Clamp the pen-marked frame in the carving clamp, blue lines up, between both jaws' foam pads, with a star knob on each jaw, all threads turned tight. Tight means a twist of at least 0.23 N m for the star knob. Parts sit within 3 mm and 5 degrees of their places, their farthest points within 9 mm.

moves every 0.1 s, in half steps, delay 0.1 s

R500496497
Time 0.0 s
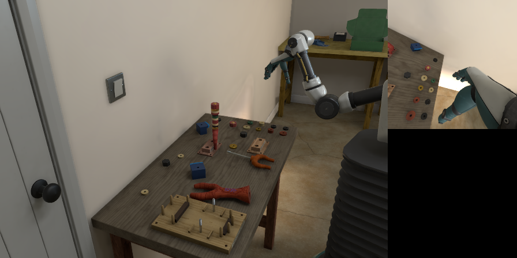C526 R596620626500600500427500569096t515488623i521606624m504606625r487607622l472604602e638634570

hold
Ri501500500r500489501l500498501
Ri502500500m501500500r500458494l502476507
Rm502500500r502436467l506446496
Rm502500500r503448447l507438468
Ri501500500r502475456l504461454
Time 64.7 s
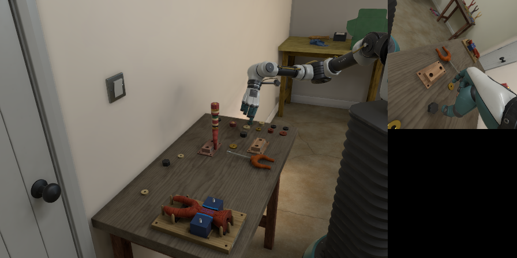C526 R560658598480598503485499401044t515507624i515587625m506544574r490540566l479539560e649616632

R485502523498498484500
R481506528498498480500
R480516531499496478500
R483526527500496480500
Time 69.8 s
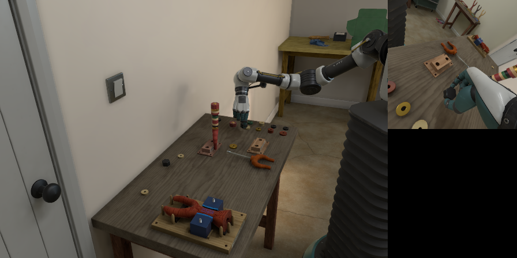C526 R556664606499600501489501401018t515522624i515567625m507545563r490542557l478541552e633621618

R511442429500486500500t501508498r500501499
R510466421500484500500
R508482433500486500500
R507492448499490498500t501508499
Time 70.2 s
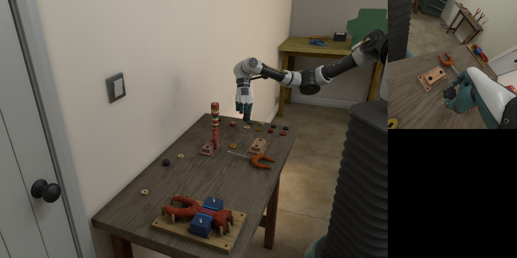C526 R557654593499600501499501400018t515522624i515567625m507545563r490542557l478541552e631624613

R507496465499494498500
R506496481
R503496493500498500500
hold
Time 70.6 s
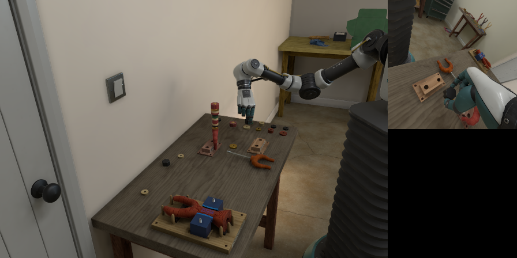C526 R558654586500600500503500400018t516522624i515567625m507545563r490542557l478541552e630625610

hold
hold
B502501503
B508503513
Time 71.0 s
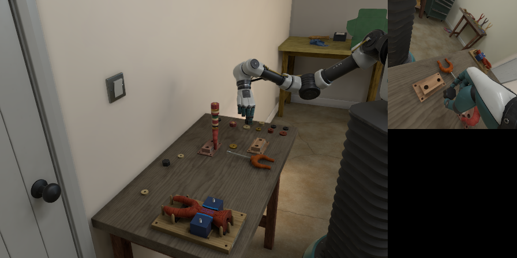C526 R557654586500600500504500400018t516522624i515567625m507545563r490542557l478541552e629625610

B516507527
B524511540
B532515552
B538518562
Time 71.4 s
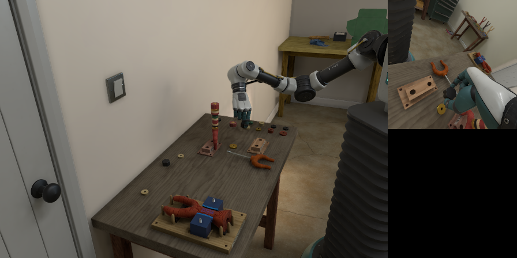C526 R546654569500600500513500401018t516522624i515567625m507545563r490542557l478541552e611625595

B541520569
B543522573
B544522574
B543521572
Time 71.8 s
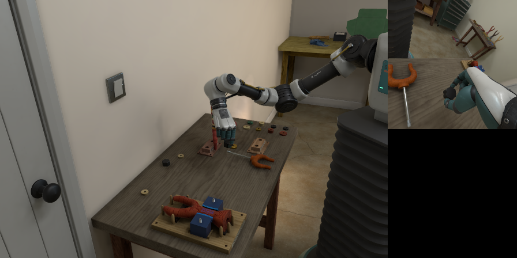C526 R524654523500600500533500406018t516522624i515567625m507545563r490542557l478541552e583625563

B540520568
B535518560
B530514549
B523511538
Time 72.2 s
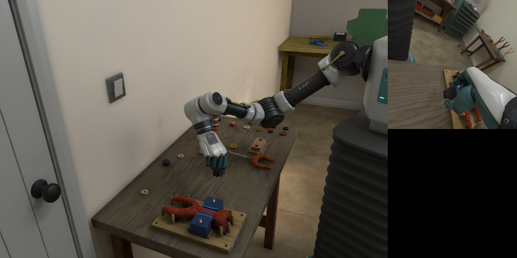C526 R514654478500600501551501414018t516522624i515567625m507545563r490542557l478541552e565625532

B515507525
R503496505498500501500 B506503511
hold
hold
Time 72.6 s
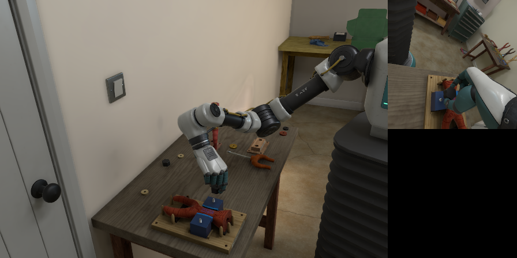C526 R513654464499600500556501417018t516522624i515567625m507545563r490542557l478541552e562625524

hold
hold
hold
hold
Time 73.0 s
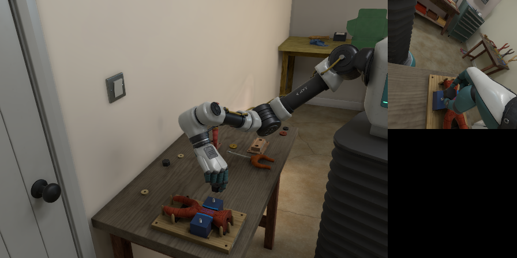C526 R513654465499600500556500417018t516522624i515567625m507545563r490542556l478541552e562625523

hold
hold
R498510504t499508498
R491524504503500500500
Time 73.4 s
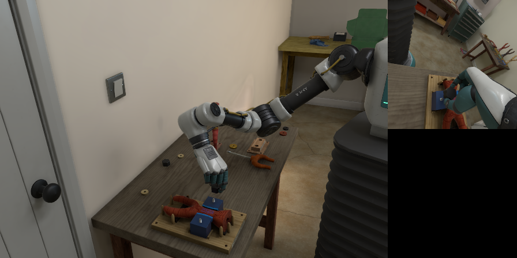C526 R513654465499600500556500417018t516522624i515567625m507545563r490542556l478541552e562625523

R492530503
R496526501
R501514502
hold
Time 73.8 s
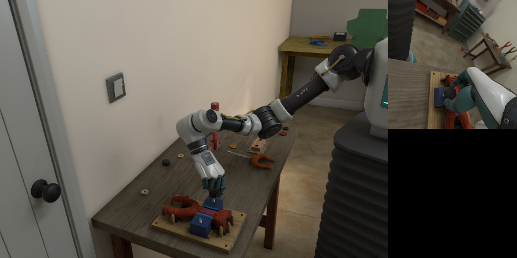C526 R511661465500600501556501417018t514522624i515567625m507545563r490542557l478541552e562626521

R503496500
hold
Rt501508499
R503498500
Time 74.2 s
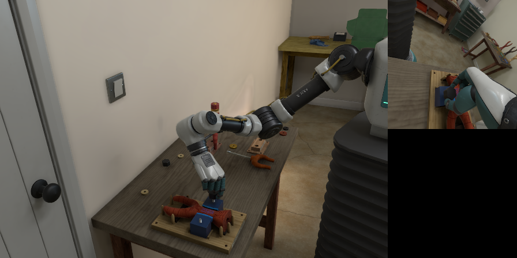C526 R511661465499600501556501417018t514522624i515567625m507545563r490542556l478541552e562626521

R503502500498500501500
R503506500
R504508499
R504508499
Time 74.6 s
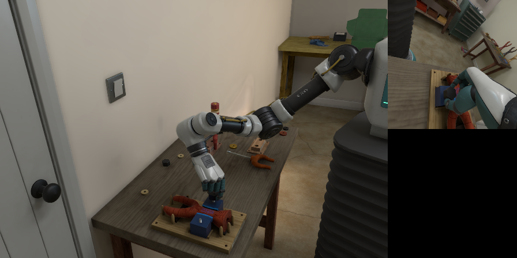C526 R511663465499600500556501417018t515522624i515567625m507545563r490542556l478541552e563627521

R503508500
R503508500
R503508500
R503504500
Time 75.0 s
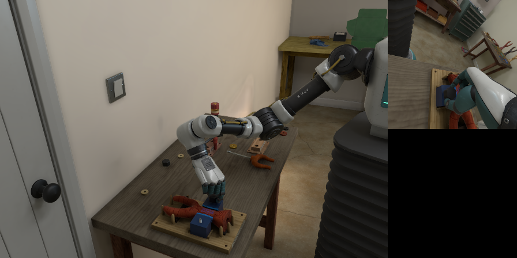C526 R511665465499600500556501417018t515522624i515567625m507545563r490542556l478541552e563628521

Rt502510498i501491498
Rt502512498i501490498l500501499
Rt502514497i502488497
Rt502515497i502486497
R502496499t502518496i503484495
Rm500500499
hold
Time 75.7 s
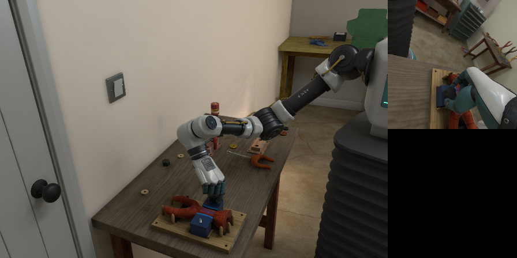C526 R511664465499600500556501417017t515523624i516566625m507545563r490543556l478542551e563628520

R503498500
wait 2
R503498500500516500500
R503498500500532500500
R503498500500540500500
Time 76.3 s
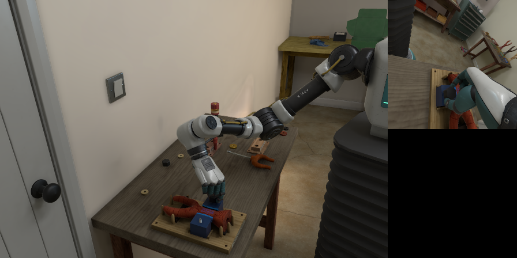C526 R511665465499600501550501413017t515523624i516566625m507545562r490543556l478542551e564628524

R503498500500540500500
R503498500500540500500
R503498500498540501500
R503498500498540501500
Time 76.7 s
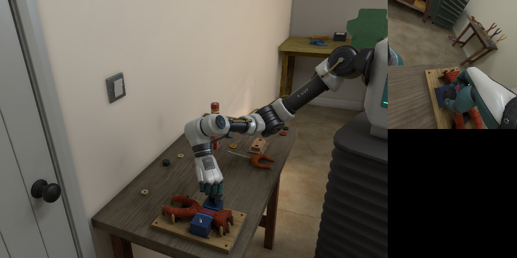C526 R511665465499600501524501403017t515523624i516566625m507545562r490543556l478542551e568629532

R503498500500540500500
R503498500500540500500t504517496
R504498499500538500500
R504494499500524500500
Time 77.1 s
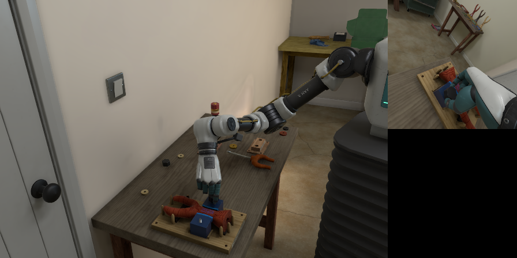C526 R511665465499600501495501400017t515524624i516567625m507545562r490543556l478542551e571630538

R504492499
R504492499
R504492499
hold
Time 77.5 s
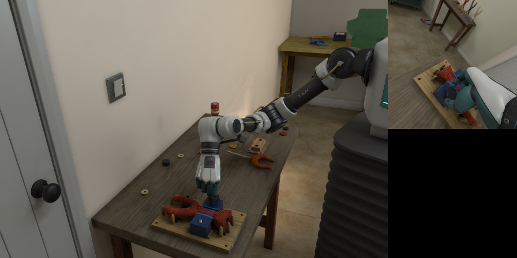C526 R511664465500600501488501401017t515524624i516567625m507545562r490543556l478542551e572631539

hold
Rt502508498i500492498
R504494502503500500500t500499500i500499500
R503492515512500499500t500498500i500502500
R498490528520500498500t500495500i501503500
R479492532518496497500i501501499
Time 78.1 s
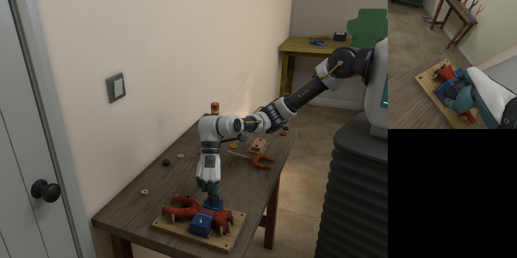C526 R511664468501600508488508401024t515522624i515578626m507545562r490543556l478542551e571630538

R460496531509492499500
R468498535504490499500i501489499
R491496536503492500500i501489499
R523494528501492502500i501492499
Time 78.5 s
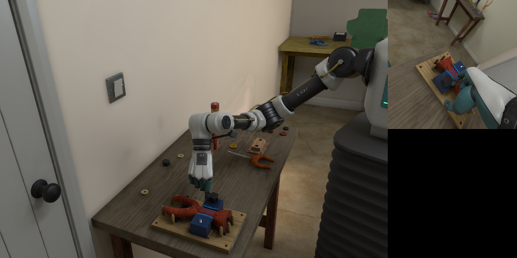C526 R505664475501599512493512401025t515519624i516573625m507545562r490543556l478542551e568627538

R546496514500490500500
R559498497500490500500i501498500
R559498483499490498500i501504501
R536498472500490500500i500507502
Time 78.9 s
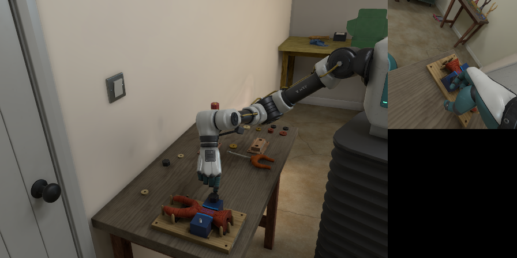C526 R515663475500599512499512401022t515519624i517567624m507545562r490543556l478542551e570626546

R510498469500490500500i499507501m500499503r500499502l500499501
R477500472500492500500m500499507r500499504l500500503
R456498483500492500500i499504500m500498507l500499503
R442496495500492500500m500500506r500497504
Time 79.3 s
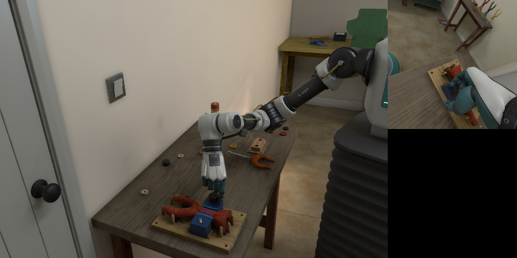C526 R513663469500599511506511401027t515519624i517578626m507543568r490542559l478541553e569630536

R437498511501492502500m500500504r500498503l500499502
R457500526501492502500i498490499r500499503
R484498533501492502500i499490499
R518496532501492502500i500494499l501500502
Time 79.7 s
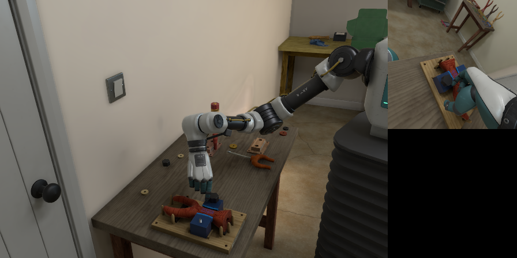C526 R503664474499599511512511401025t515519624i514574625m507543572r490540563l478540555e565627532

R544494520501492502500i501500500m500500501r500500502
R561496506500490500500
R565500491499490498500i500508502l500500501
R543500477499490498500i500511502
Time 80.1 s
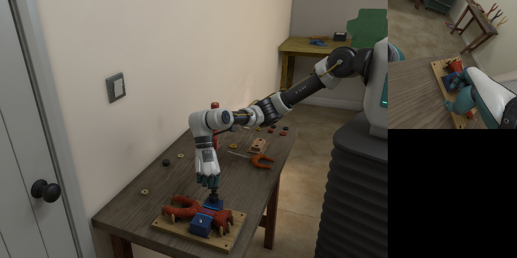C526 R513663476497599511518512402022t515519624i516569624m507543573r490540565l478540557e568626542

R515500470502492499500i499509501l500499501
R481498470502492499500i500502500m500500501r500501501
R460498475500492500500i500499500
R447496484500492500500l501500501
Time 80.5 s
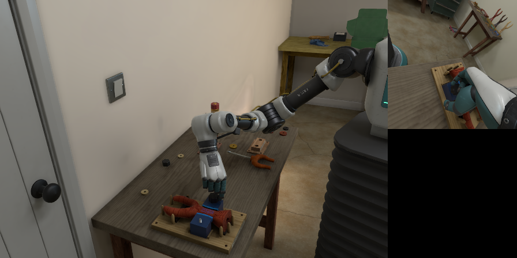C526 R512664470498599511524511404028t515519624i516582626m507543574r490540566l478540558e567629531

R440498499501492502500i498492499
R454498515501492502500i499488499
R479498530501492502500i500489499l500499501
R513496532501492502500i500497500
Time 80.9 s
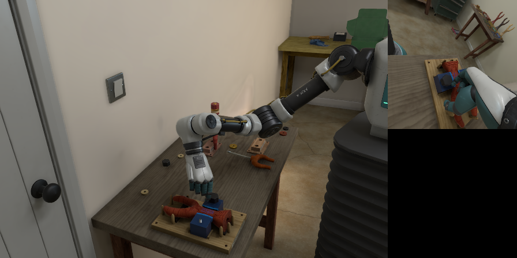C526 R502664472497599511530512405024t515519624i515573625m507543574r490541566l479539559e563626525

R538494529501492502500i500501500
R557498518500490500500i501503501
R564500504499490498500i500509501
R547500484500490500500i500512502
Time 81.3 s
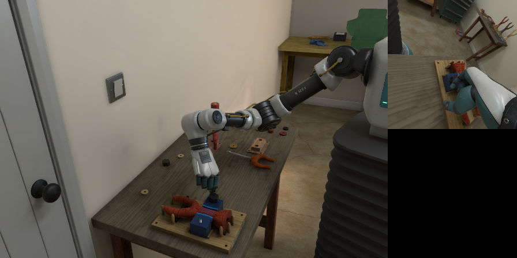C526 R511664477495599511536512407022t515519624i516569625m507543574r490541566l479539560e566626536

R522500472500492500500i500510501
R488498467500492500500i500502500
R462498468500492500500i500498500
R449496473500492500500
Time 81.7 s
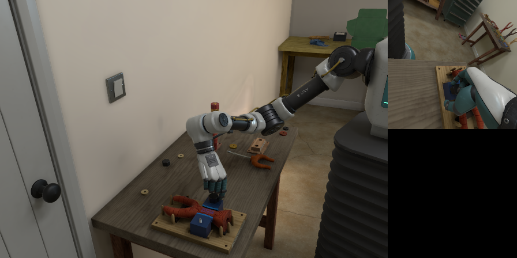C526 R511664470495599510542511410029t515519624i516582626m507543574r490541566l479539560e565629526

R442498487501492502500i498491499
R454498508501492502500i499488499
R477496523500492500500i500490499
R509494533501492502500i500498500
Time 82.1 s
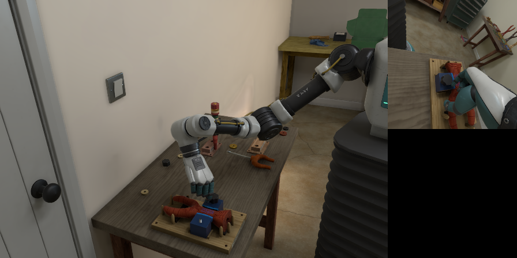C526 R501664470495599510547511413024t515519624i515573625m507543574r490541566l479539560e560625517

R533494536501492502500i500501500
R553498529500490500500i501503500
R562500515499490498500i500508501
R549500492500490500500i500512502
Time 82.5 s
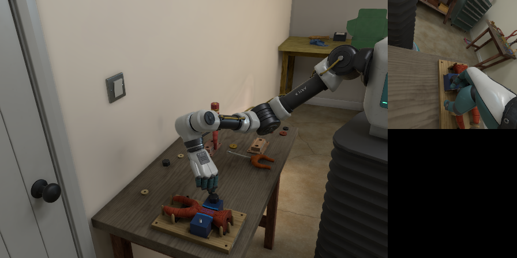C526 R509664476493599510552512416022t515519624i515569624m507543574r490541566l479539560e564626529

R527500476500492500500i500510501
R496500463502492499500i500502500
R477500460499492498500i500498500
R487498460490494493500
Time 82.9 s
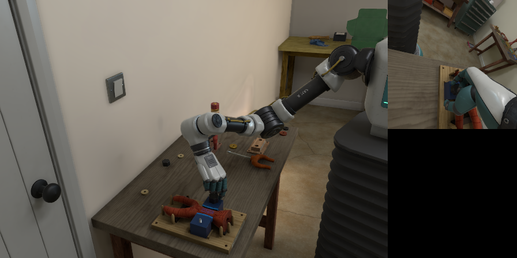C526 R510664470494599509558511419028t515519624i516581626m507543574r490541566l479539560e564628521

R502502472481498487500i498493500
R510502486485502489500i499494499
Ri500498500
hold
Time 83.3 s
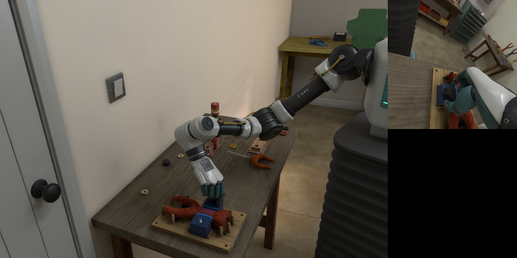C526 R510665466500600500558500419025t515519624i515574625m507543574r490541566l479539560e563627519

Ri500501500
hold
hold
hold
R503498500
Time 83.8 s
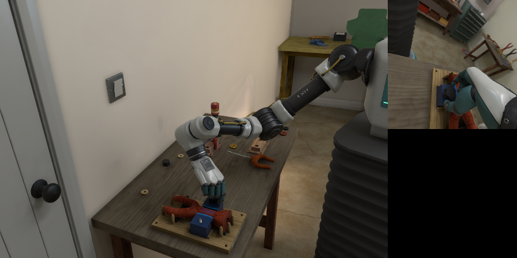C526 R510665466500600500558500419025t515519624i515574625m507543574r490541566l479539560e563627520

hold
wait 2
R494492512511500509500
R482490520519500516500
R466492507515500511500
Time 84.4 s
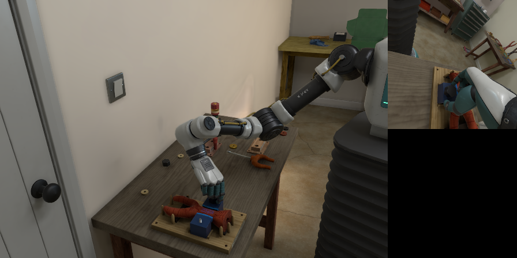C526 R509665468495600506558508419028t515519624i514580626m507543574r490541566l479539560e563627518

R455496495
R458498503i501490500
R476498522i501492500
R506496535i500497500
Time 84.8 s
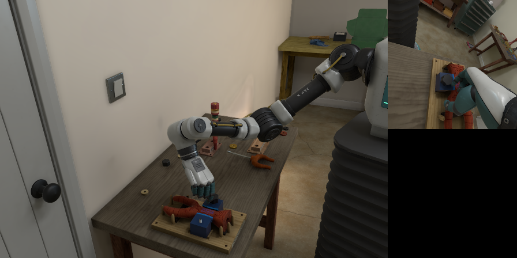C526 R500665469494599510558511419025t515519624i515573625m507543574r490541566l479539560e559623512

R531494540i500501500
R552496534
R564498521500498500500i500508501
R554500496i500511501
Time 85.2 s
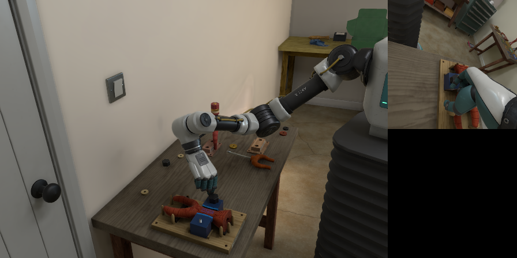C526 R508664476493599510558512419022t515519624i515568625m507543574r490541566l479539560e563626526

R533500477i500510501
R499498464i500502500
R478498459499500498500i500499500
R488500462490500493500i499497500
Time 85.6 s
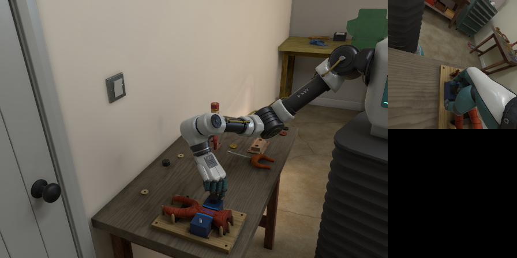C526 R510664470494599509559511420028t515519624i517581626m507543574r490541566l479539560e564628520

R504504470481500487500i498493499
R510502486485500489500i499493499
Ri500498500
hold
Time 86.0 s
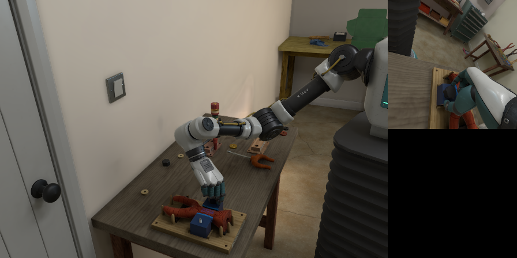C526 R510666466500600500559500419025t515519624i515573625m507543574r490541566l479539560e563627519

R504496499i500501500
Ri500501500
Rt500504500i500495500
Ri500495500
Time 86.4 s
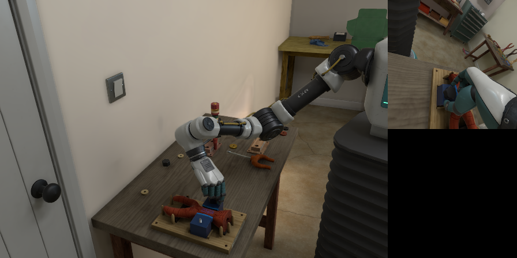C526 R510666466500600500559500419024t515519624i515574625m507543574r490541566l479539560e563627519

Rt500504500i500495500
Rt500504500i500495500
R503496500500512500500i500495500
R503498500500532500500t500503500i500499500
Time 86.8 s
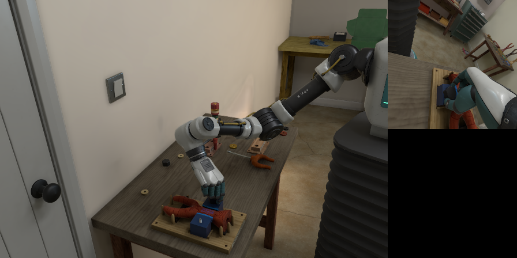C526 R510666465500600500556500417018t515523624i515569626m507543574r490541566l479539560e563627520

R503498500500546500500t501507499i501492498
R503496500498552501500t503523493i504476491m500500498r500500497l500501498
R503496500498552501500t505537485i507463483m500500497l501500497
R503496500500552500500t505540482i507460480m500500497r500500497l501501497
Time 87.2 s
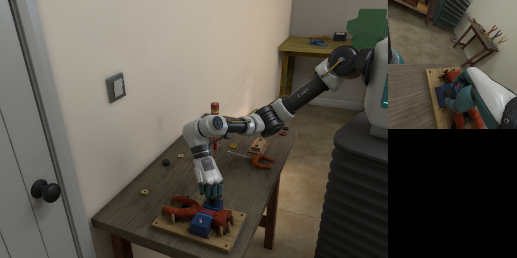C526 R510666466500600500524500403014t515526624i515567625m507543572r490541564l479539558e567629531

R504496499500552500500t505540482m500500497r500500497l501501497
R504496499500554500500i508460480m500500497r500500497
R504496499500554500500m500500497l500500498
R502496499500552500500m500500497r500500497l500500498
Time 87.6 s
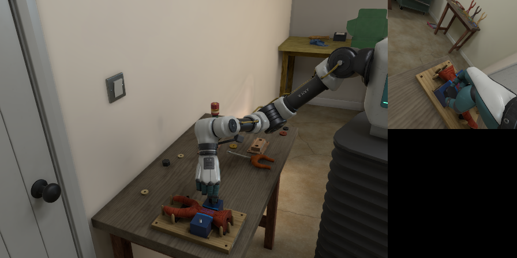C526 R511666466500600500486500401014t514527624i515567625m507543569r490541561l479540555e572631539

R502496499498552501500
R502496499500552503500t507539482m500500497r500501497l500501498
R503496498500552500500
R503496498500552500500
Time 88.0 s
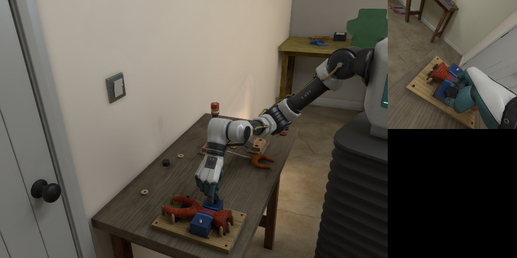C526 R510666466500600499451499413014t514526624i515567625m507543565r490541558l478541552e578635540

R502496499500552500500m500501498r500501498l500501498
R502496499500552500500
R503496498502554499500
R503496498503552500500
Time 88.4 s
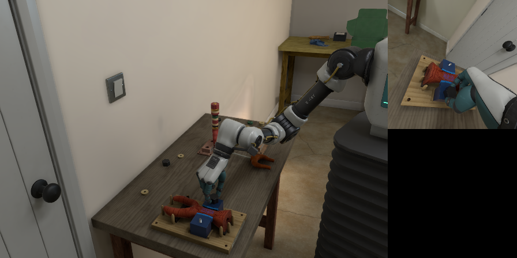C526 R510666466500600499422500437014t514527624i515567625m507544563r490542556l478542551e585642533

R503496498501552502500
R502496499500552500500
R502496499500552500500
R502496499502552499500
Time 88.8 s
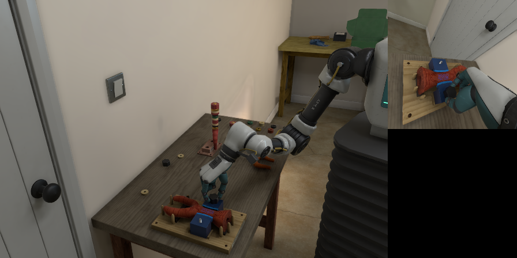C526 R510666466500600499404500471014t514527624i515567625m507544563r490542556l478542551e591647521

R502496499502552499500
R502498499502552499500
R503496500501552502500
R503496500501554502500
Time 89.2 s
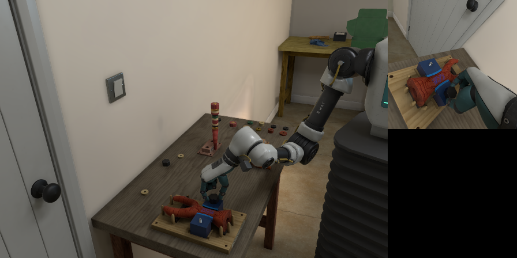C526 R510666465500600499400500508014t510527623i516567625m507544563r490542556l478542551e595649508

R503496500502546499500t512539482m500501499r499501500
R504496502502532499500
R504496502502522499500t516539482
R504496502500520500500
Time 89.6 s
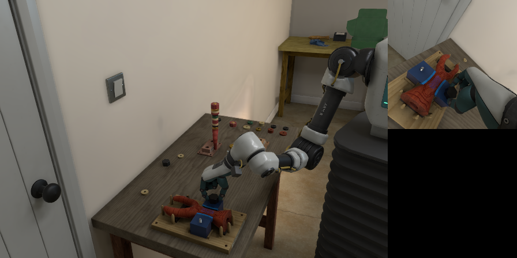C526 R510666465500600499405500532014t508527623i517567625m507545562r490543556l478542551e595648500

R504496502500520500500
R504496502502518499500
R504496502502518499500t518539482i506460480
R504496502500520500500
